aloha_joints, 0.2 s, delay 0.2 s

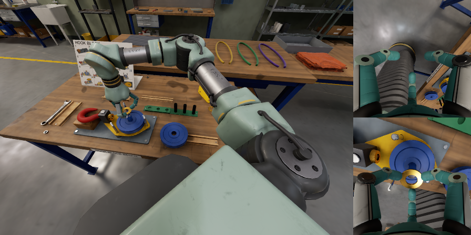R joints 98 23 -95 89 -117 106 2, 532 -85 955, 0 0 -100, -87 -50 0, 42, tips 0 -31 133, 25 14 133, -24 14 133. L joints 130 68 -116 106 -114 120 0, 415 410 1055, 0 -1 -100, 100 9 0, 57, tips 0 36 138, 32 -18 138, -32 -18 138. Torso joints 331. Base. Head -37 50. Camera 87 -44 1361, 51 -39 -77, -60 -80 0
[2.277, 1.194, -2.025, 1.856, -1.992, 2.099, 0.000, 0.40, 0.000, 0.036, 0.138, 0.032, -0.018, 0.138, -0.032, -0.018, 0.138, 1.705, 0.393, -1.658, 1.550, -2.037, 1.855, 0.040, 0.30, 0.000, -0.031, 0.133, 0.025, 0.014, 0.133, -0.024, 0.014, 0.133, 0.331, 0.000, 0.000, 0.000, -0.646, 0.871]

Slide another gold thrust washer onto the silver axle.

[2.277, 1.194, -2.025, 1.856, -1.992, 2.099, 0.000, 0.40, 0.000, 0.036, 0.138, 0.032, -0.018, 0.138, -0.032, -0.018, 0.138, 1.660, 0.399, -1.667, 1.559, -2.060, 1.817, 0.063, 0.20, 0.000, -0.014, 0.123, 0.002, 0.002, 0.117, -0.003, 0.002, 0.118, 0.331, 0.000, 0.000, 0.000, -0.645, 0.871]
